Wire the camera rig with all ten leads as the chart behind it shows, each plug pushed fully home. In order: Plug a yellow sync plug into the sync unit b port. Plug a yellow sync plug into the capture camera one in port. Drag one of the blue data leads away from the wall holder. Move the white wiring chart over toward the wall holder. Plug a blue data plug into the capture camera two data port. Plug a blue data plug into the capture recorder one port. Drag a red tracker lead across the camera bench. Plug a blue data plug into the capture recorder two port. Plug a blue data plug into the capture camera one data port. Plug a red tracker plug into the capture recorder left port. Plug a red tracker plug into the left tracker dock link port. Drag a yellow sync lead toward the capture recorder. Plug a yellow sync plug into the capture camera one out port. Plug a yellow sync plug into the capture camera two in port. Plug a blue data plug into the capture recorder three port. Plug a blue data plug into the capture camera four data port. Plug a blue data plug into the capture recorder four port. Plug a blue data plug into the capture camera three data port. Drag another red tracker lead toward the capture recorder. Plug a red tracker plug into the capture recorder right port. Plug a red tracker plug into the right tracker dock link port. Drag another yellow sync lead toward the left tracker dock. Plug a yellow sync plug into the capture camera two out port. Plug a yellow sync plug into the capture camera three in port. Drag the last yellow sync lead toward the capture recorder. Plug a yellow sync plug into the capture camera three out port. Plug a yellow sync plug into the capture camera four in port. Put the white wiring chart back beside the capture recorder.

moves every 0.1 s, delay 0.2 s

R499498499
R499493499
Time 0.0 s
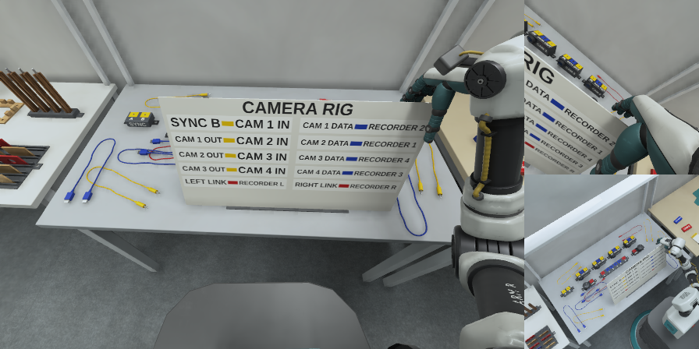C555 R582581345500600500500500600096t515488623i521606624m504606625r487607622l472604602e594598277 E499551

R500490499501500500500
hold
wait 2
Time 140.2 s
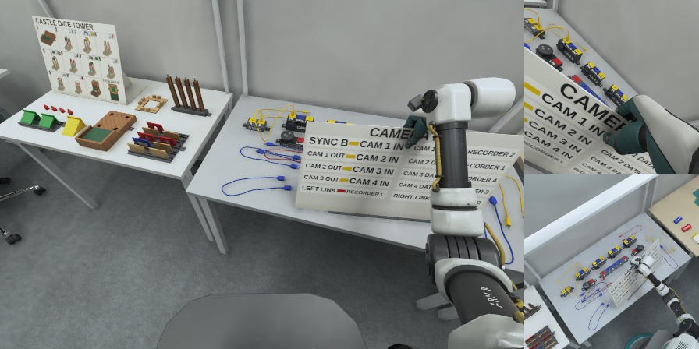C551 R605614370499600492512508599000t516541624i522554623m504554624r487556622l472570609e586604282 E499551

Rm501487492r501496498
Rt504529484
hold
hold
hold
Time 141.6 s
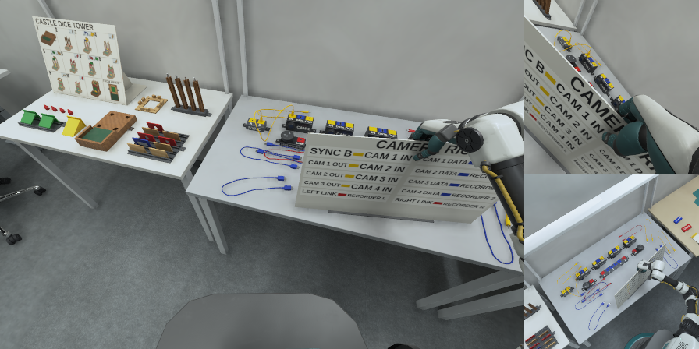C551 R603611353500600505486495599000t517539625i522553623m503550622r487555622l472570609e614590252 E499551

R498491501t498523491m502496498
R498490501t498528487m501497497
hold
hold
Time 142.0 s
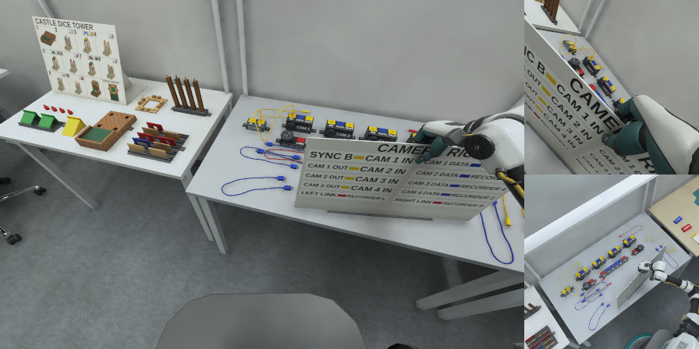C552 R602610352499600505485495599000t517539625i522553623m505550622r487555622l472570609e615587250 E499551

hold
hold
Rt497511495m499493495r501497498
Rt498512494m500489492
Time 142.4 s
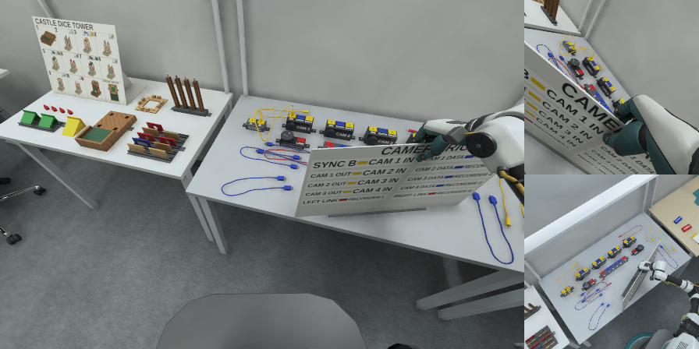C551 R602609352499600505485495599000t515540624i522553623m505553623r487555622l472570609e616587250 E499551

Rt499514494i498488494m501487492r501496497
Ri498491496m502488492r500497497
Rm502488492r500498499
Rt501516494i499493496
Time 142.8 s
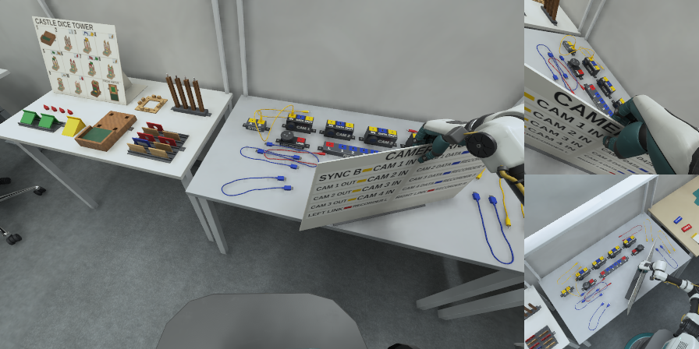C551 R602609352499600505485495599000t513536625i521549621m502550620r488552619l472570609e616587250 E499551

hold
Rt501515494i500491495m501499500r500502501
Rt500515495i500490495
Rt500514495i500489494m501501502
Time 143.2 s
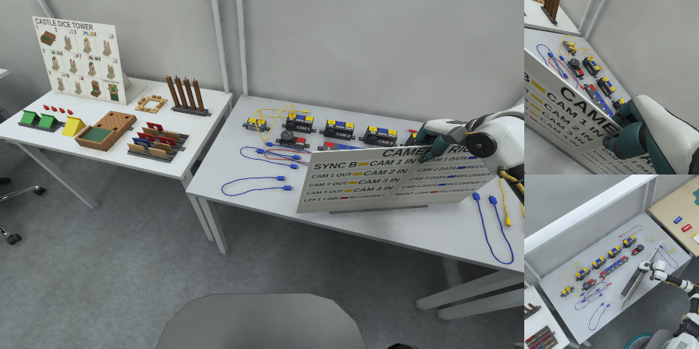C552 R602609352499600505485495599000t514535625i520549621m503547619r488551619l472570609e616587250 E499551

Rt499513495i501488493
Rt499512495i502487493m501499499
Rm501498497
hold
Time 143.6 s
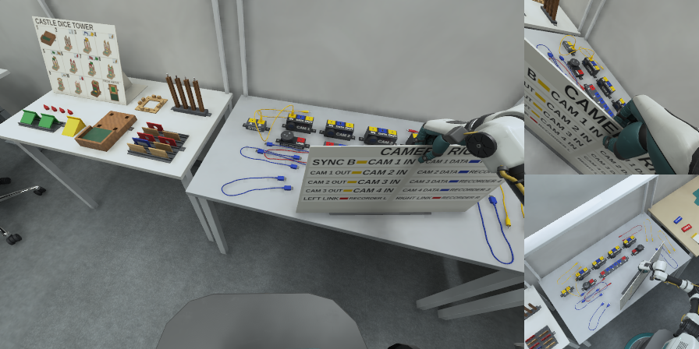C551 R602609352499600505485495599000t513535624i518549621m504549621r488552620l472570609e616587250 E499551

hold
hold
hold
hold
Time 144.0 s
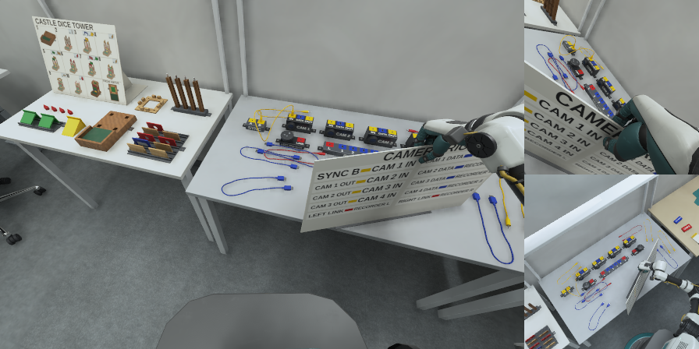C551 R602609352499600505485495599000t512534624i519548621m505549620r488552620l472570609e616587250 E499551

hold
hold
hold
hold
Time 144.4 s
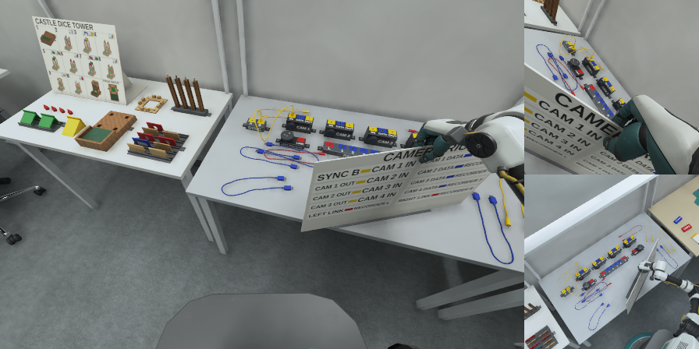C551 R602609352499600505485495599000t512534624i519548621m505549620r488552620l472570609e616587250 E499551

hold
R498497501
R498499503
R498500508499500499500
R497501512497500499500
R496502517496500499500
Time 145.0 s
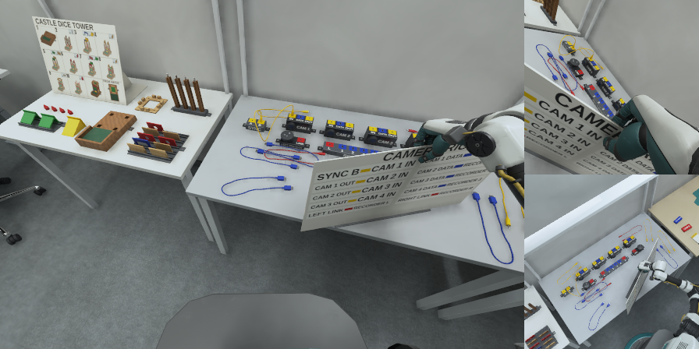C551 R602609353499600505485495599000t512534624i519548621m505549620r488552620l472570609e615589251 E499551

R495503519496500499500
R495504520496500499500
R495505519496500499500
R495505516496500499500m499498500
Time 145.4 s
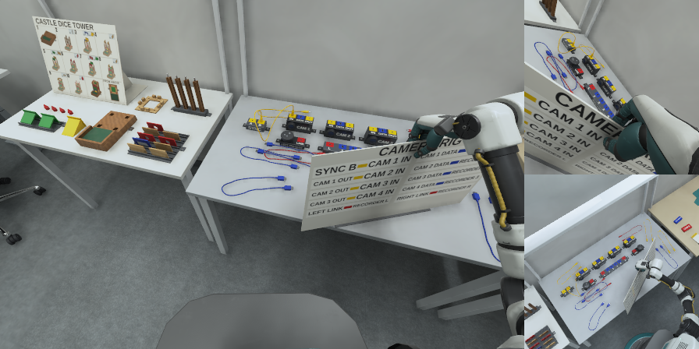C551 R602610360500600500485500599000t512534624i519548621m505549620r488552620l472570609e601601268 E499551

R496505513497500499500m499497500
R497504509t501512496m499495500
R497503505499500500500m500494498
Rm501493497
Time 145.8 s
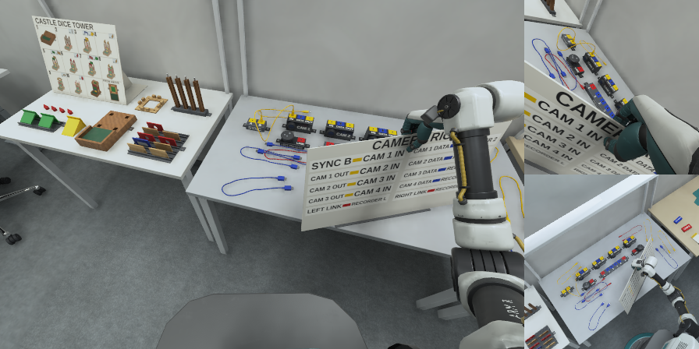C552 R600612366501600495485505599000t512535624i519548621m504550621r488552620l472570609e592603278 E499551

R499501499m502493495
hold
hold
hold
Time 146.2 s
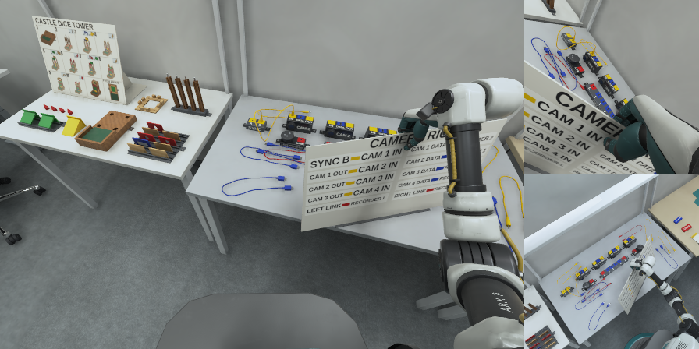C552 R600613367501600494485506599000t512534624i519548621m505548621r488552620l472570609e591603279 E499551

R499500498t500506498i501495497m500500499
Rt500501500i500501500m499500500
Rt500498500i499502500m500502500r500502500l500502500
Rt500495500i499503500m500503500r500505500l500505500
Rt501489500i499512502m501514501r500514501l500510500
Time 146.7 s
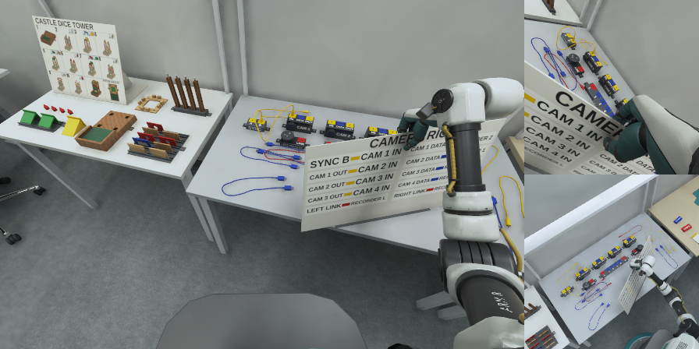C552 R600613368501600494485506599001t512534623i519549621m506550621r488552620l472570609e591603279 E499551

Rt502487500i500524503m500520502r500513501l500510500
Rt502491501i500523503m499517503r500515501l500504500
Ri501512502m499510502r500510501l501498500
Rt501499500i501503501
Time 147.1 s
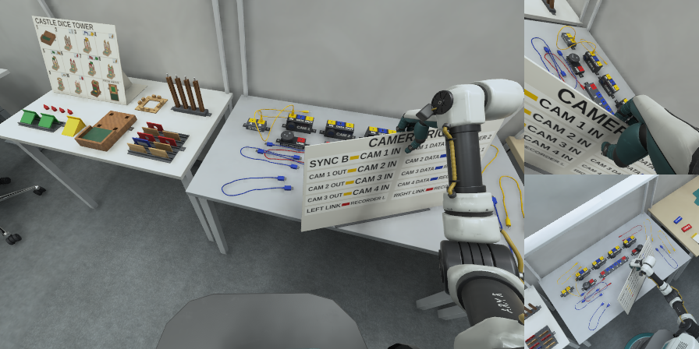C551 R600613367501600495485506599031t513522624i518567624m506568623r488566621l472580610e591603279 E499551

Rt501500500i502499501m499502501
hold
hold
hold
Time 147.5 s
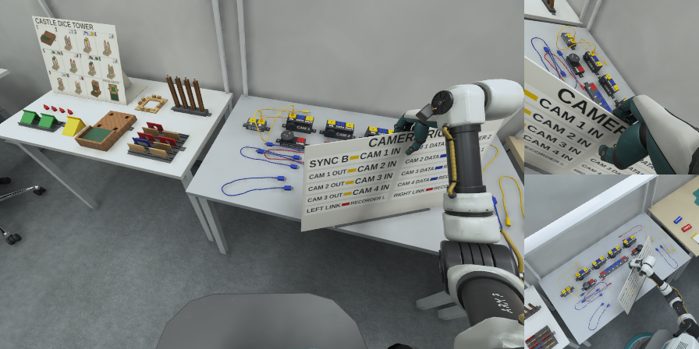C551 R600613367501600495485505599040t515519624i521574626m504575626r488574622l473577610e591603279 E499551

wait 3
R499493500
R498484503
R497475507
R497470509
R497470508
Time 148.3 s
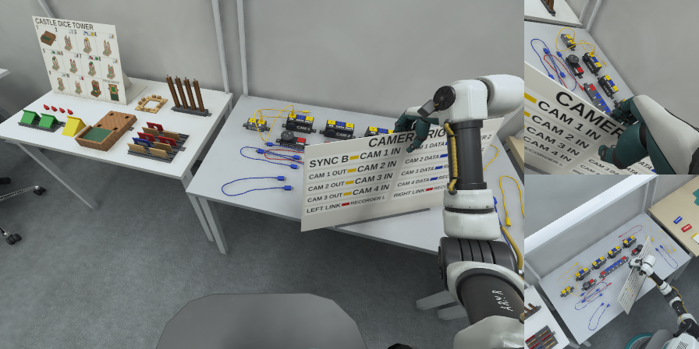C551 R600609369501600495485505599040t515519624i521574626m504575626r488574622l473577610e590601282 E499551

R497472507
R498480504
R498489502
hold
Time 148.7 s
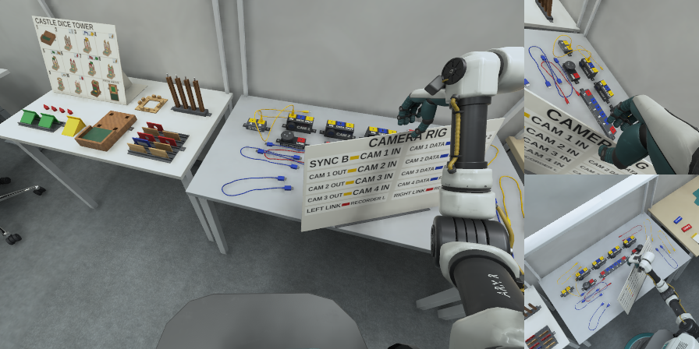C552 R599599372501600495485505599040t515519624i521574626m504575626r488574622l473577610e587596289 E499551

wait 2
Rt500499500i501502500
Rt500492501i501510501m500505500r500495498l500498500
Rt500481501i502521501m501515501r500481487l502484496
Rt500474500i502523500m502525501r501469468l506466481
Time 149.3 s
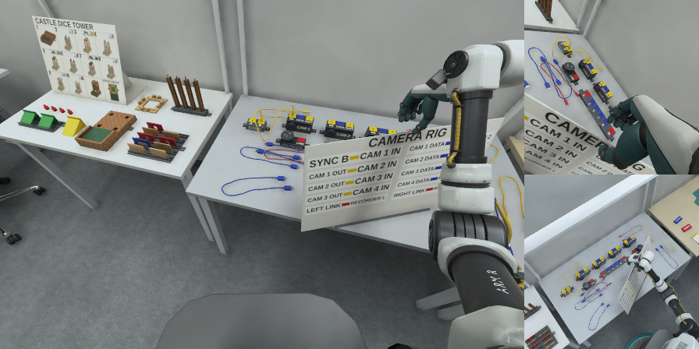C552 R599599372501600495485505599041t515519624i521575626m504575626r488574621l473577610e587596290 E499551

Rt501477497i502520497m502525499r502474455l506467463
Rr501487465l502482460
Rl501496475
Rt500498500r501500495
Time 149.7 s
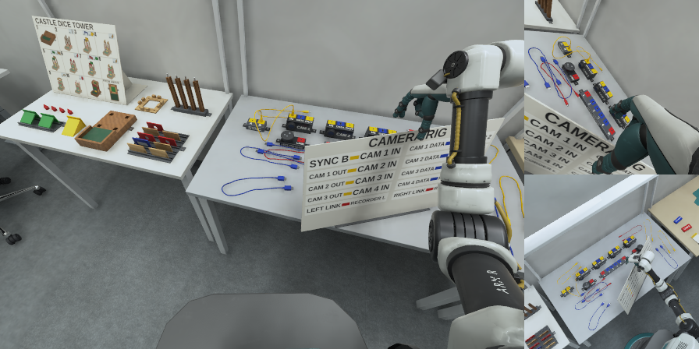C552 R599599372501600495485505599092t515494624i523601626m506599627r489542588l478543589e587596290 E499551

Ri500501500r501500498l501500498
Rr500500498l500500498
Rr500500498l500500498
R499499499499499500500t500505501i500493501m500495500r500501497l500500497
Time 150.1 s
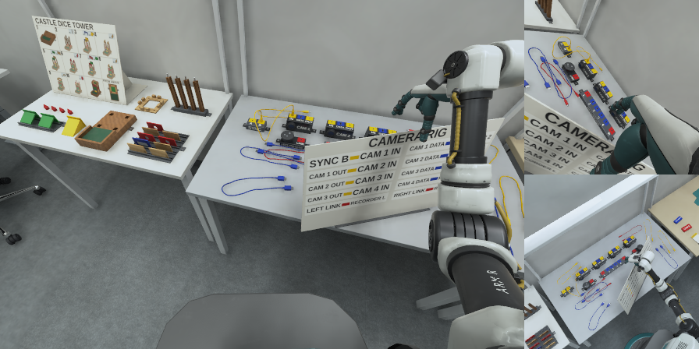C552 R599599372501600495485505599096t515487623i524606624m506606625r490540570l479539564e587596290 E499551

R502506499496498499500i500492501
R504515499492497498500t500507501i500493501m500495500l500500498
R504519498492498498500t500507500i500494500m500495500r500500499
R502518496t500506500i500495500m500495500
